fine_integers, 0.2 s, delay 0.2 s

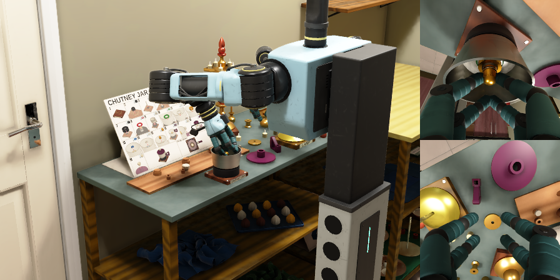R 451 -280 130, 0 0 -100, 38 92 0, 30, tips 18 -23 131, 19 23 131, -19 23 131, -19 -23 132. L 370 -5 92, -42 -26 -87, 52 -85 0, 10, tips 19 13 130, 19 -14 130, -19 -4 130, -19 5 130. Base. Camera -919 1446 887, 64 -67 -36, -73 -69 -1
45134,-28034,12983,6108,30816,57,2994,1821,-2322,13143,1857,2292,13147,-1857,2293,13105,-1857,-2286,13152,36983,-541,9249,28037,7907,-7407,1048,1873,1273,12957,1857,-1396,13030,-1857,-446,13008,-1857,453,13002,0,0,0

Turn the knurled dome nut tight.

45160,-28049,12970,6110,30823,68,3002,1821,-2327,13139,1857,2302,13142,-1857,2302,13100,-1857,-2292,13147,36925,828,9196,30660,-8659,-8215,0,1869,-1531,11254,1857,2905,9727,-1857,3394,9394,-1857,-3393,9418,4,3,0
